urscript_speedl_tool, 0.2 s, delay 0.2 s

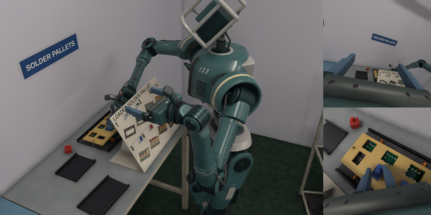R -313 982 1358, -56 80 -21, -34 1 94, 29. L -82 528 859, -77 7 63, 62 -10 78, 110. Base. Camera 1041, -2 55 84, 100 4 0

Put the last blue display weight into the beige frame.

speedl(in_tool([0.015, 0.057, -0.054, 0.05, 0.28, -0.08]), a=5) # right
rq_move(188) # right
speedl(in_tool([0.000, 0.000, 0.000, 0.00, 0.00, 0.00]), a=5) # left
rq_move(0) # left
set_base([0.000, 0.000, 0.00])
